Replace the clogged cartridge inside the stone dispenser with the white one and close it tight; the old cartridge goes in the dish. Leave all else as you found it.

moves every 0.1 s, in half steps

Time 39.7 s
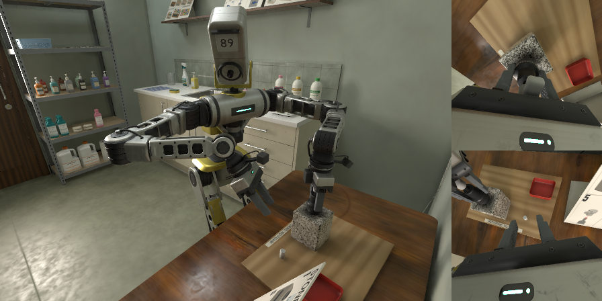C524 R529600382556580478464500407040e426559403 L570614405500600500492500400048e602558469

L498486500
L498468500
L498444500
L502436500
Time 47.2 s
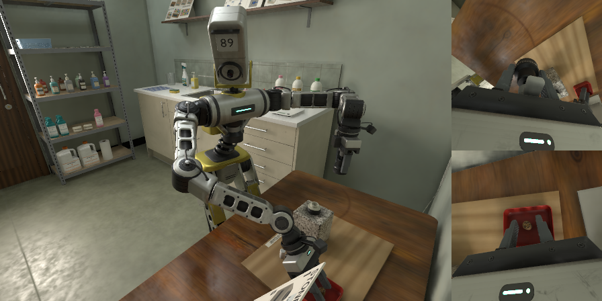C524 R561643349548578459435500424036e470580398 L602600437500600500491500400048e627552504

R500466500
R500436502
R494428511
R485442524
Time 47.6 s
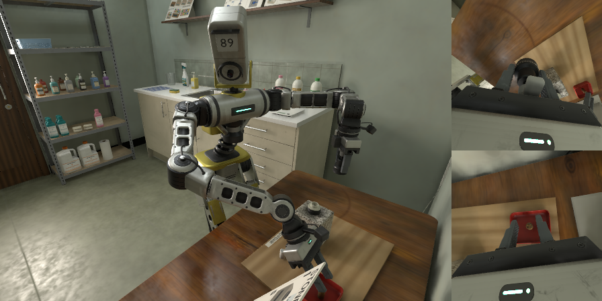C524 R560632351548578459435500424036e467575396 L602600437500600500491500400048e627552504

R474464547502498502500
R463484566502496502500
R457498579502494502500
R453504585504494502500
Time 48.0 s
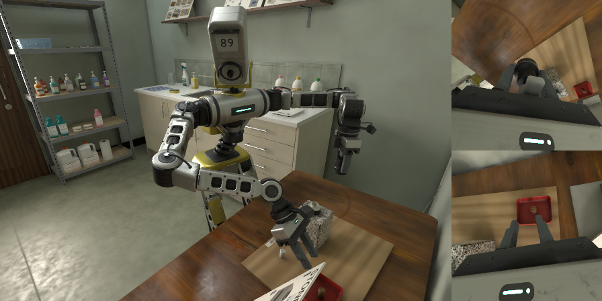C524 R553627363548578461437499422036e456573396 L602600437500600500491500400048e627552504

R452504587504496502500e447496505
R453506583504496502504
R463516566502496502500
R476528547
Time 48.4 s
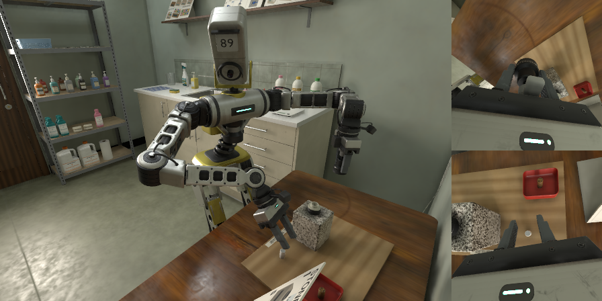C524 R544629380548580463439500420040e446574397 L602600437500600500491500400048e627552504

R489522525
hold
hold
hold
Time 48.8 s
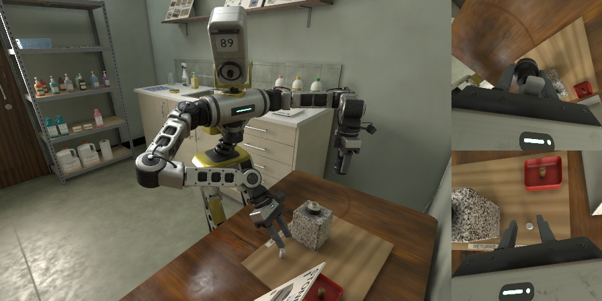C524 R542631383548580463440500420040e445575398 L602600437500600500491500400048e627552504

R500522500502498500500
R502542500502498500497
R502550500
R500542500500500500497
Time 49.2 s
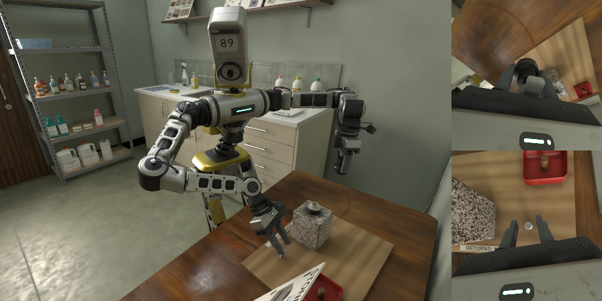C524 R543639383548580465440500420034e446578398 L602600437500600500491500400048e627552504

R500536500
R500530500
R500518500
hold
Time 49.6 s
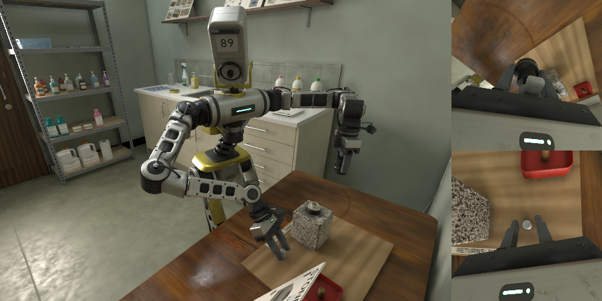C524 R543645383548580465440500420034e447581399 L602600437500600500491500400048e627552504

hold
hold
R500498500500500500475
hold
hold
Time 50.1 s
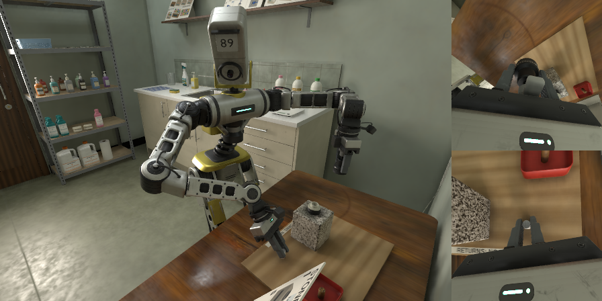C524 R543644383548580465440500420015e447581399 L602600437500600500491500400048e626552504

hold
R500488500e499488496
R500462500e497474492
R506432503500500500504
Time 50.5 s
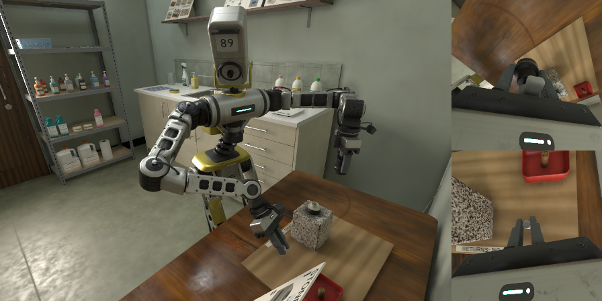C524 R543639383548580465440500420015e446579399 L602600437500600500491500400048e627552504

R513408510
R518394514
R520390515
R528400520500498500500e530454486
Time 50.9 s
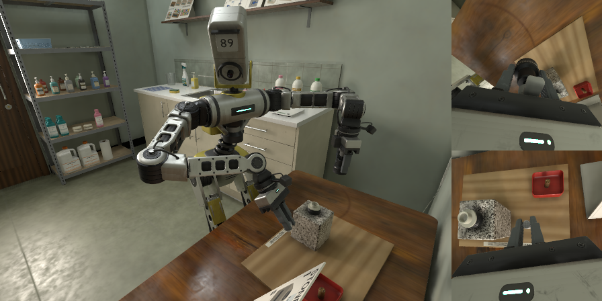C524 R546617386548580465440500420015e448571396 L602600437500600500491500400048e626552504

R537414527500496500500
R552434537500490500500
R564456549500478500500
R575476556500470500500
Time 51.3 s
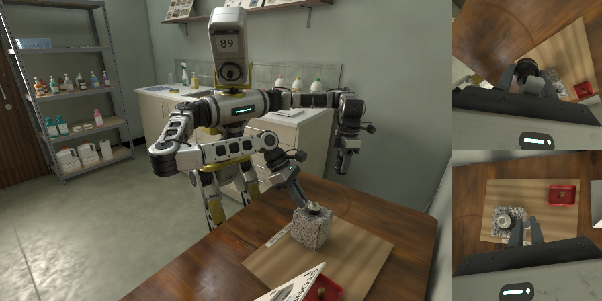C524 R558604395551580470450500413015e458564394 L602600437500600500491500400048e626552504

R583490561498466498500
R572504554498472498500
R544522534500484498500
R518524514
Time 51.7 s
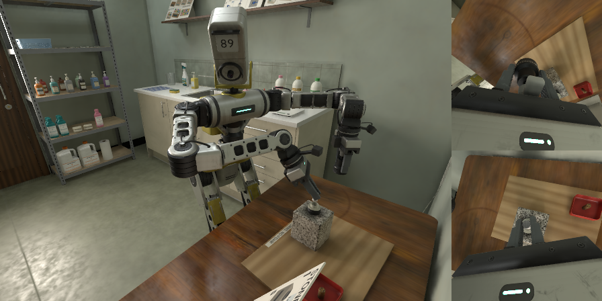C524 R571606404556580479465500406015e470566394 L602600437500600500491500400048e626552504

R503514504500498500500
hold
hold
R500502500
R500506500
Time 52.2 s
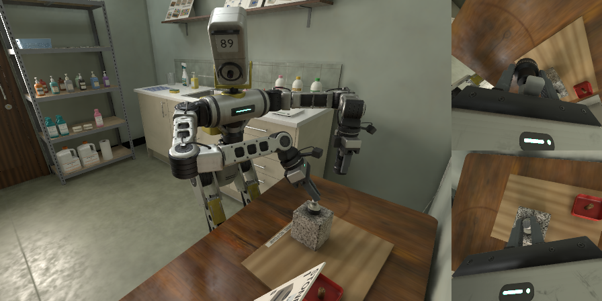C524 R571607404556580479465500406015e471567394 L602600437500600500491500400048e626552504

R502510500
R502512498e500498500
R500512498
R500510500500502500500
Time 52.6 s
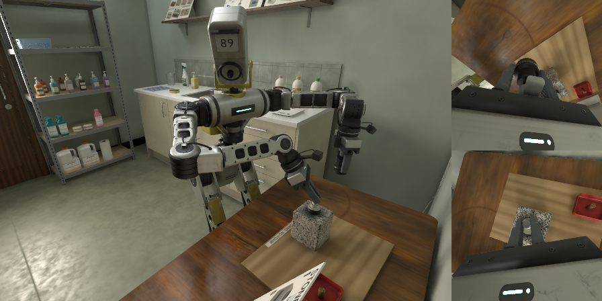C524 R571610404556580479465500406015e471567395 L602599437500600500491500400048e626552504

R500512500
R500512500
R500512500
hold
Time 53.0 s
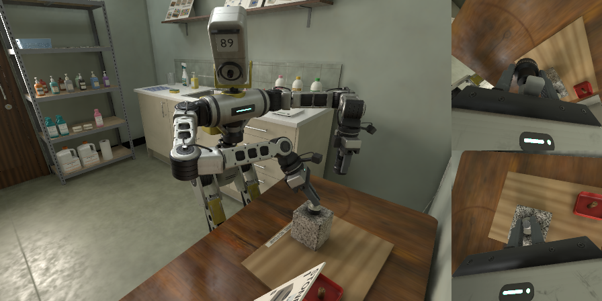C524 R571612404556580478465500406016e471568395 L602600437500600500491500400048e627552504

R500506500
hold
hold
R500500500500500500500
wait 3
R500500500500500500520
hold
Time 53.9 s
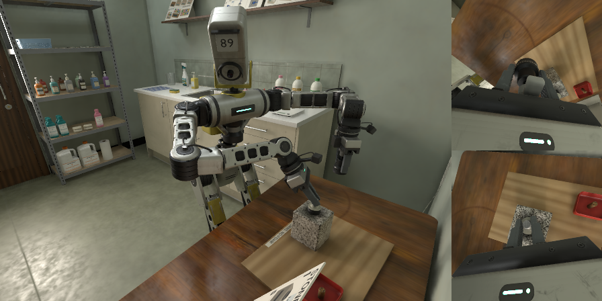C524 R571612404556580478465500406032e471568395 L602600437500600500491500400048e627552504

hold
hold
R500496500
R498472498
R493450493502498498508
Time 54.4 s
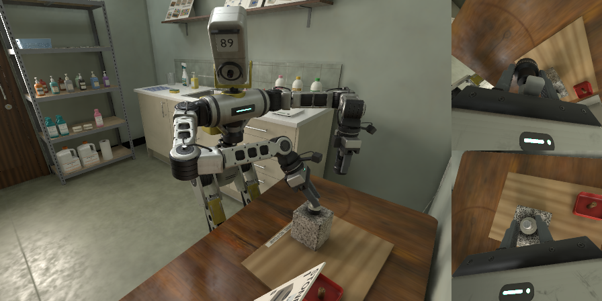C524 R571610404556580478465500406035e471567395 L602600437500600500491500400048e627552504

R477460477503488492500
R461484461504476484508
R450500449505468480500
R448504447505468478507
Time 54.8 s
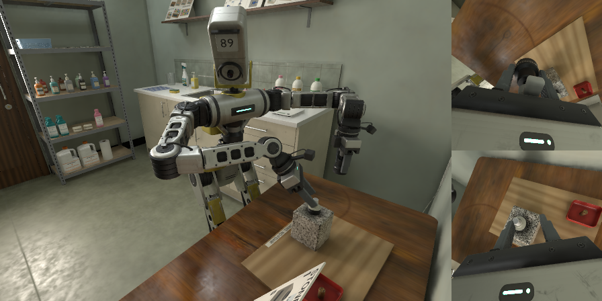C524 R564605397566575490479505402051e456567394 L602600437500600500491500400048e627552504

R446506447503468478500
R446508447503468478508
R452508451503468478500
R461510461503468478508 L497500496500502500500
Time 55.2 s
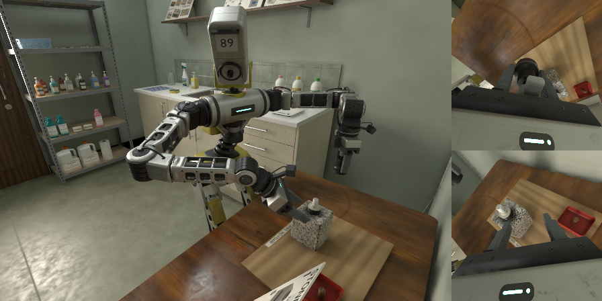C524 R553606386577563508503509400066e440570398 L602600437500600500491500400048e627552504

R471516474503468478500 L472500470500514500500
R482522486505468478509 L445500444500528500500
R494530497505468478500 L432500431500534498500
R503536508503468478509 L432500431498534500500
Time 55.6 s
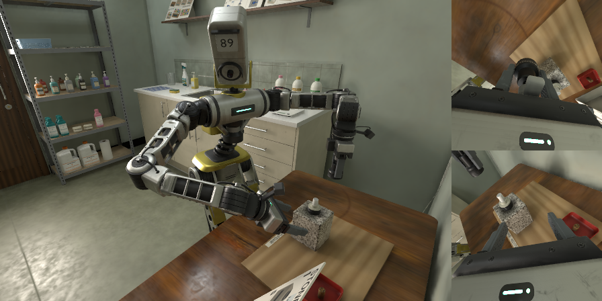C524 R548611382582550529527510404083e440579400 L593600427500600501475501403048e622552493

R512544520503468478500 L432500431498534500500
R519548525503468478509 L430500430500536500500
R522548529503468478500 L430502430500536500500
R522546529503468478509 L434502433498534500500
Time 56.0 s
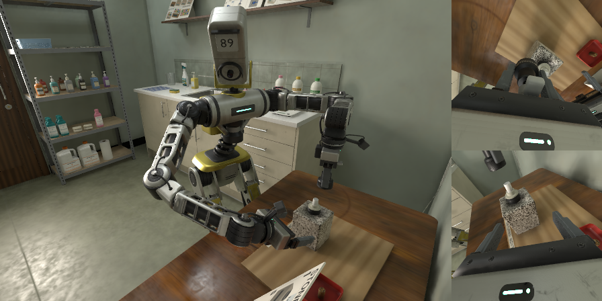C524 R552620387580536549550506414101e451590402 L578600413500600501451501413048e610551476

R520546529503468478500 L448510447498526500500
R519544527503470480500 L464518465498518500500
R514528516502482488500 L484516484
hold
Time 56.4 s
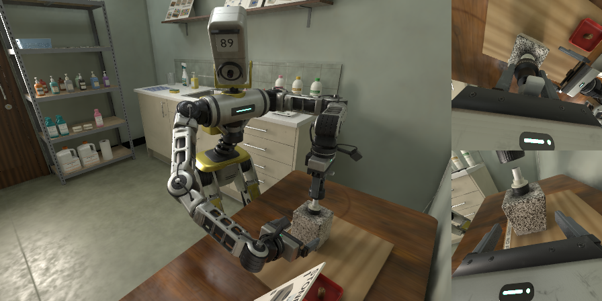C524 R556628392572524565567500426110e466595405 L570602405501600500439501421048e602552469

R500500500 L500500500
hold
L500500500
L500502500
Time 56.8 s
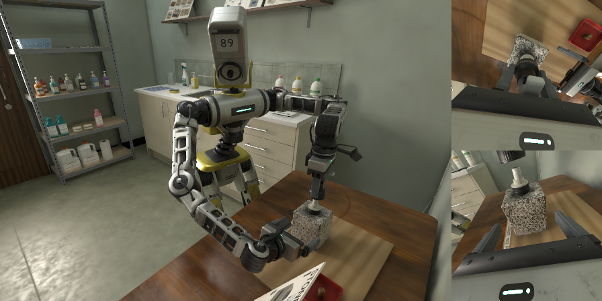C524 R556628392572524565567500426110e466595405 L570602404501600500439500421048e602553469

L500516500
L500532500502500500500
L500540500
L500538498
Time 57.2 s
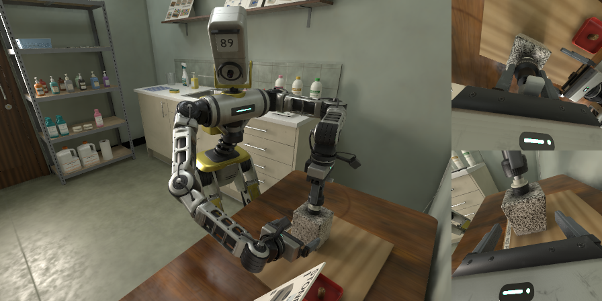C524 R556628392572524565567500426110e466595405 L570609404500600501439501421048e602555469

L500524500
L500508500
hold
L500500500500500502500
hold
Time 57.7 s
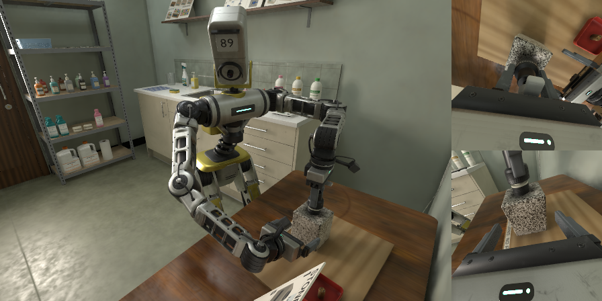C524 R556628392572524565567500426110e466595405 L570611404500600501439501421048e602557469

hold
L500504500
L502508500
L502508500
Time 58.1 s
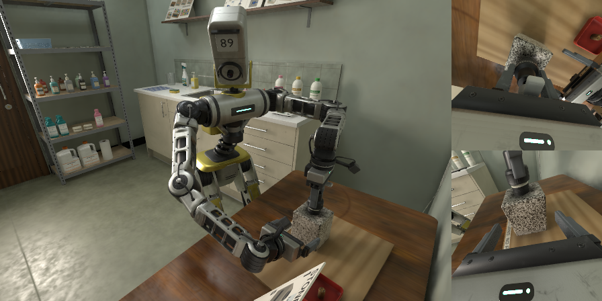C524 R556628392572524565567500426110e466595405 L570612404500600501439500421048e602557469

L500508500
L500508500
L500510500
L500510500
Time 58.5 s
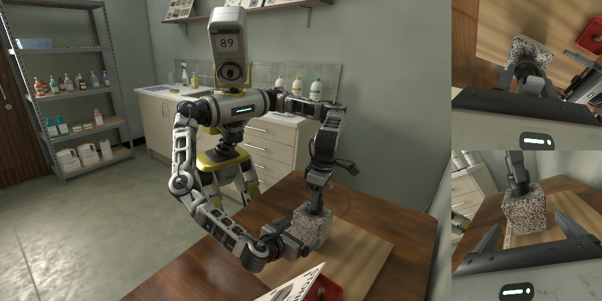C524 R556628392572524565567500426110e466595405 L570614404500600501439500421048e602558469

L500508500
L500504500
hold
hold
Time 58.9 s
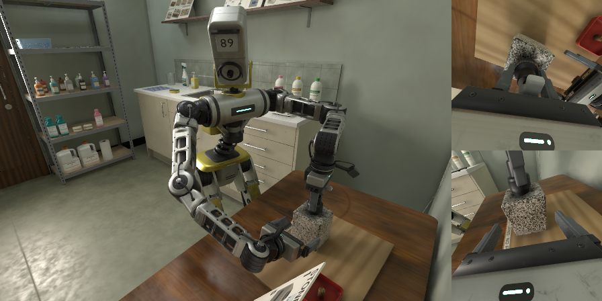C524 R556628392572524565567500426110e466595405 L570615404499600501439500421048e602559469

R523508521 L500500500500544498500
R547516542 L500502500500590500500
R558520554500498500500 L500502500500608500500
R554518549 L502502500500608502500
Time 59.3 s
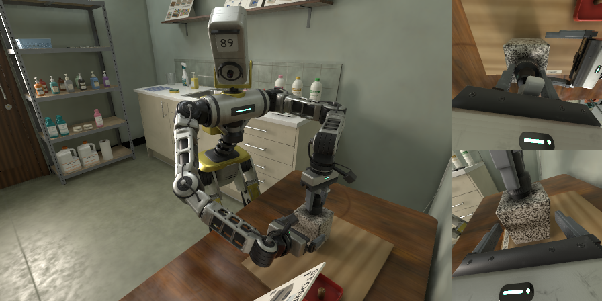C524 R563631399572524565567500426110e470598407 L570615404500600501408500461048e601559469

R545514542 L502502500500608502500
R532512532 L502502502500608500500
R518508516 L504502502500608500500
L504502501500608502500
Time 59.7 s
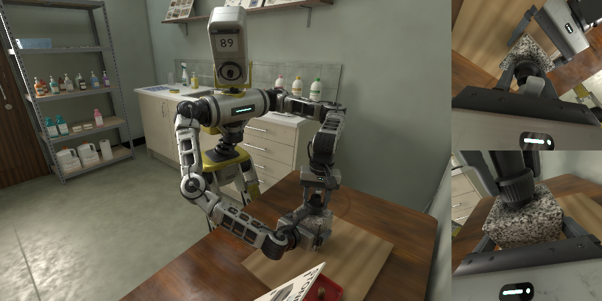C524 R571634406572524565567500426110e474600409 L569615404500600500408500538048e602559469

L504502501502608500500
R500498498500500500460 L504502501502608500500
R500500498500500500460 L504502501502610500500
R500500500500500500460 L504502501500610502500
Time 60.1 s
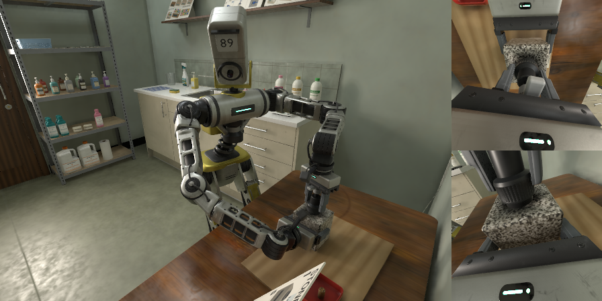C524 R571634406572524565567500426095e474600409 L569615404500600500463500593048e601559469

R500500500500500500490 L506502501500608500500
R500500500500500500490 L506502501500608500500
R500500500500500500490 L506502499500608500500
L506502499500608500500
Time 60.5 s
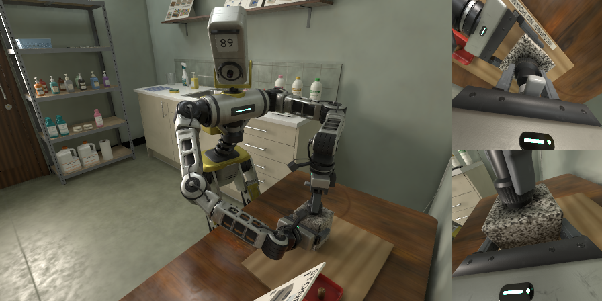C524 R571634406572524565567500426095e474600409 L569616405499600501541500591048e602558469

L504502499500608500500
L504502499500608500500
L504502499498608500500
L504502499498608500500
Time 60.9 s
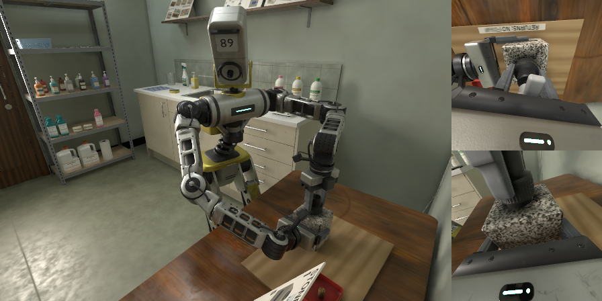C524 R571634406572524565567500426095e474600409 L569616405500600501594500535048e602558469

L504502499498608500500
L504502499500602500500
L502502498500566500500
hold
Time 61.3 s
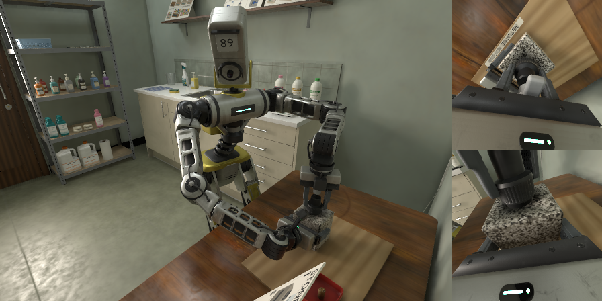C524 R571634406572524565567500426095e474600409 L570616405500600501595500469048e602558469

hold
hold
L500500500500500500500
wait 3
L500500500500500500540
L500500500500500500540
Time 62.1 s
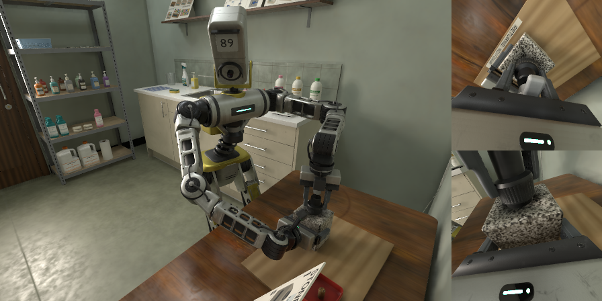C524 R571634406572524565567500426095e474600409 L570616405501600501594500467055e602558469

L500500500500500500537
hold
L500498500500494500500
L498494500500478502500
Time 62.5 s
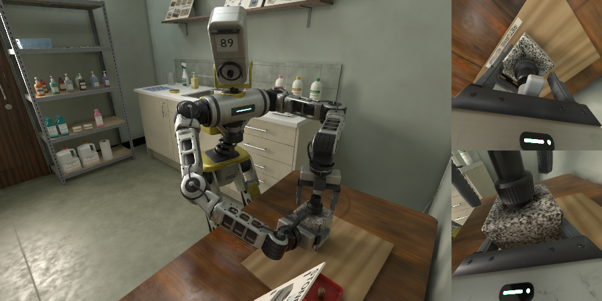C524 R571634406572524565567500426095e474600409 L570616405501600501595500468092e602558469

L498492500500454502500
L500494500500422500500
L500498500500400498500
L500500500500390498500
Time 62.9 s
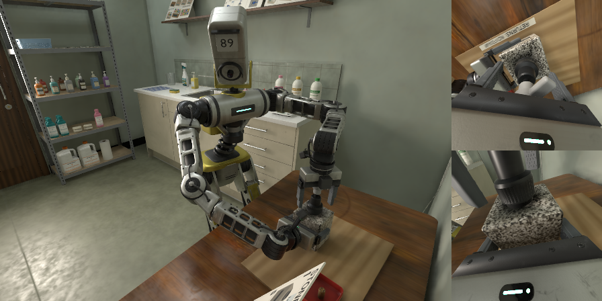C524 R571634406572524565567500426095e474600409 L570614405500600501598500519092e602558469

L500500500500388500500
L500500500500388500500
L500500500500388500500
L498500500500388498500
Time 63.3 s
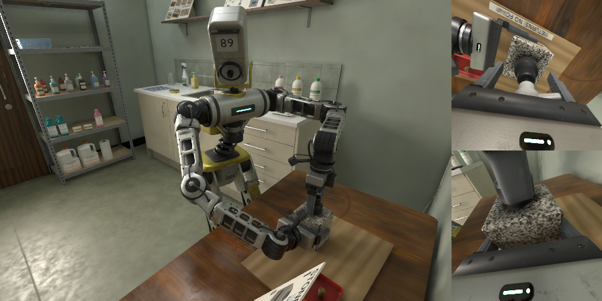C524 R571634406572524565567500426095e474600409 L569614405500600501553500585092e602558469

L500500500500388498500
L500500500500388500500
L500500500500388500500
L500500500500388500500
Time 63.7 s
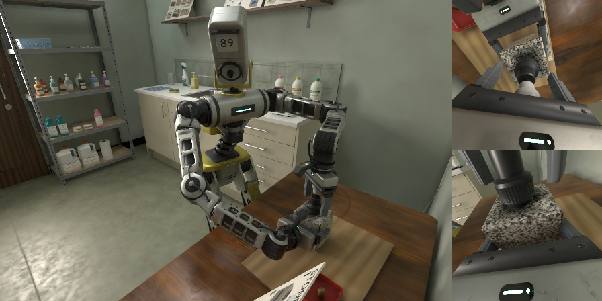C524 R571634406572524565567500426095e474600409 L569614405500600501474499596092e602558469

L500500500500388498500
L500500500500388498500
L500500500500388498500
L500500500500388500500
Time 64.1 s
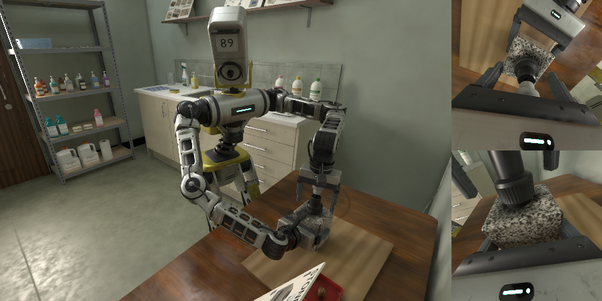C524 R571634406572524565567500426095e474600409 L569614405500600501411500546092e602558469

L500500500500388500500
L500500500500388498500
L500500500500388498500
L500500500500388498500
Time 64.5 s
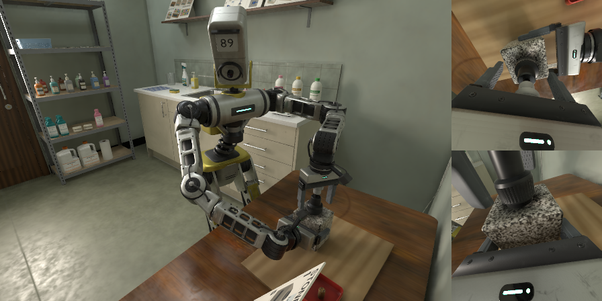C524 R571634406572524565567500426095e474600409 L569614405500600501406500466092e602559469

L500500500500388500500
L500500500500388500500
L500500500500388498500
L500500500500388498500
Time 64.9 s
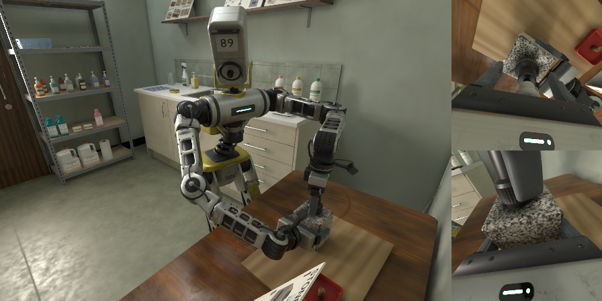C524 R571634406572524565567500426095e474600409 L569614405500600501461501408092e602559469

L500500500500388498500
L500502500500388500500
L500504500500390500500
L500504500500390500500
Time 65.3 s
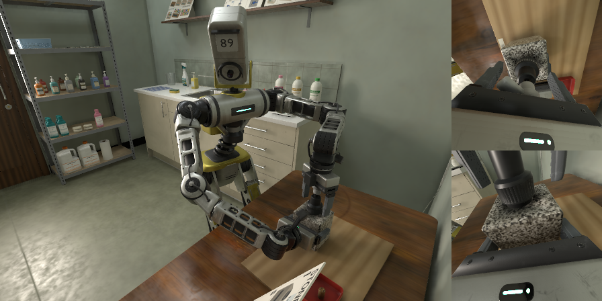C524 R571634406572524565567500426095e474600409 L569615405500600501540501408092e602560469

L500504500500404498500
L500502500500446500500
L500500502500484500500
L500500500
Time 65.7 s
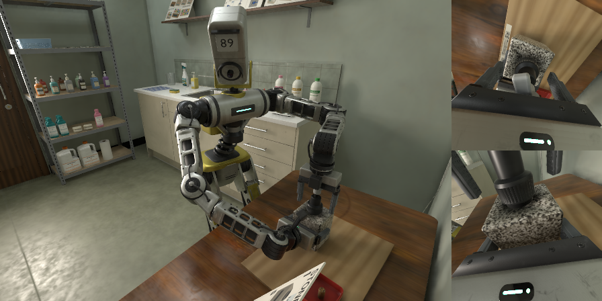C524 R571634406572524565567500426095e474600409 L569615405500600501576501435092e602560469

L500500500
hold
L500500500500500500460
L500500500500500500460
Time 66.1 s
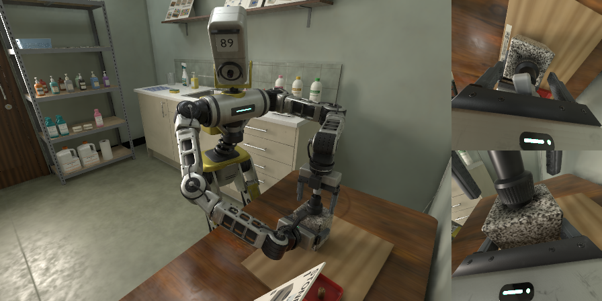C524 R571634406572524565567500426095e474600409 L569615405500600501575500434091e602560469

L500500500500500500460
L500500500500500500460
L500500500500500500460
L498500500500500500490
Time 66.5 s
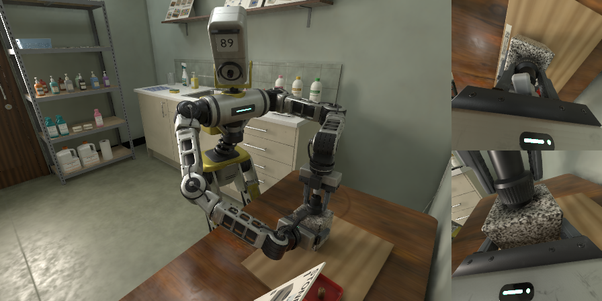C524 R571634406572524565567500426095e474600409 L570615405500600501575500434048e602560469

L498500500500516500490
L500502500500556500490
L500502500500592502500
L500502502500606502500
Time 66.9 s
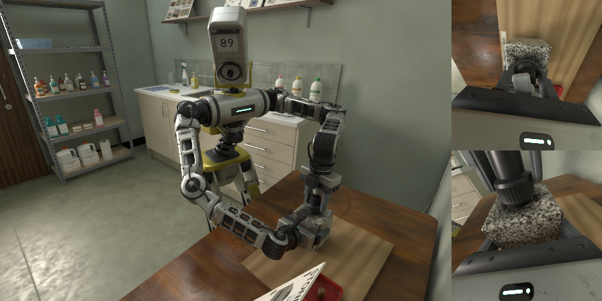C524 R571634406572524565567500426095e474600409 L570615405500600500547500412048e602560469

L498504502500608500500
L498504502500608500500
L498504502500606500500
L498504502502606502500
